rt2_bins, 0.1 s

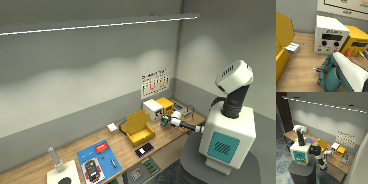R 447 -354 29, 29 30 -91, 67 -74 -3, 0, tips 17 35 106, 19 55 107, 7 45 63, -10 42 56, -22 42 51. Base. Camera 57 614 999, 49 -72 -50, -84 -54 -4

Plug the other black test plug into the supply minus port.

0 130 129 128 131 128 115 254 128 128 128 128 128 128 128 128 128 128 128 128 128 128 128 128 128 128
